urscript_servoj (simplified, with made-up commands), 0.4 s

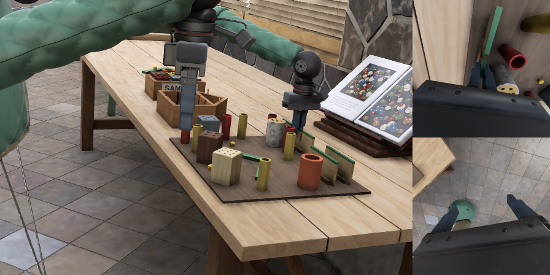R joints 102 78 -80 109 -80 110 -147, 639 -540 1076, 0 0 -100, 0 -100 0, 110. L joints 103 30 -116 71 108 -76 -34, 972 218 846, 0 0 -100, -94 -34 0, 7. Torso joints 525. Camera 660 -1409 1310, 2 95 -30, 100 1 9
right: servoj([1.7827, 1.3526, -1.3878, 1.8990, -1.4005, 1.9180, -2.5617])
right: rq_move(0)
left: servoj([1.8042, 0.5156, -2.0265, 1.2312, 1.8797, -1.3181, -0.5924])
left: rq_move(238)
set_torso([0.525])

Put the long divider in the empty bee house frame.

left: servoj([1.8229, 0.5214, -2.0116, 1.2356, 1.8828, -1.3455, -0.5919])
left: rq_move(255)
